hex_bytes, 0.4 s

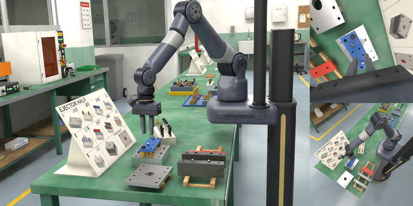R -49 407 1372, 0 100 0, -91 0 41, 24. Base. Camera 531, -1 21 98, 100 5 0

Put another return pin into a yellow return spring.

38E89D804800800800C8F800800800
